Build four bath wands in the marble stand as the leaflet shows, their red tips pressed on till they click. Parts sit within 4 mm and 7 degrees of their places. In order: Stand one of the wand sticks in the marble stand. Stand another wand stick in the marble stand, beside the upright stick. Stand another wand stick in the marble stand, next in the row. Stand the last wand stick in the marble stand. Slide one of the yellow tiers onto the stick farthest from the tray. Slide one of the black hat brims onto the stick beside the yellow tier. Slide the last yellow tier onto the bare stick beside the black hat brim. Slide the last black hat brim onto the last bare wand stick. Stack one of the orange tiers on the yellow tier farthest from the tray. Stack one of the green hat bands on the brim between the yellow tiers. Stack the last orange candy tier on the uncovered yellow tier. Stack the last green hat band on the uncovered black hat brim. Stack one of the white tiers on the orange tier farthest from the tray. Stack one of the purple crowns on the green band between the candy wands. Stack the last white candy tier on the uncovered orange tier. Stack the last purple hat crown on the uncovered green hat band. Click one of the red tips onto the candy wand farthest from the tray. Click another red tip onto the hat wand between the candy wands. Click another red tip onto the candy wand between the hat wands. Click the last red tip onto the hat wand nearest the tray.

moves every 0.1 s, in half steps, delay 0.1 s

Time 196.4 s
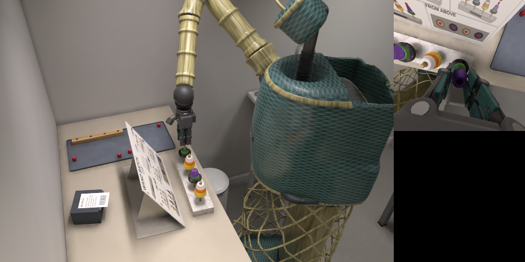C538 R489756557500600500470500595030e502611639

R500544500e467524483
R500540500e470522484
R501526497e479516489
R502512499
hold
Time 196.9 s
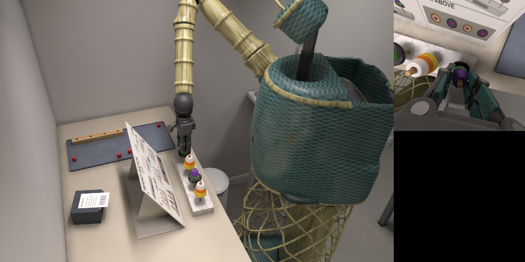C538 R489765557500600500470500596030e496616635

hold
hold
R499502498500500500518
hold
hold
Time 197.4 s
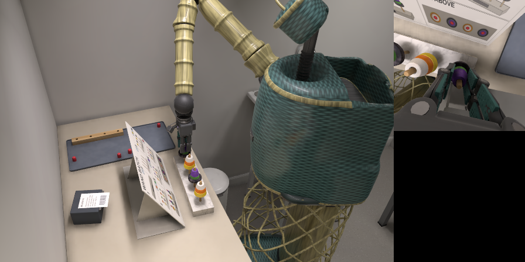C538 R489765557500600500470500596033e496616635

R500500500
R500494500
R502476499
R498454501
R485428506501500502500e557466536
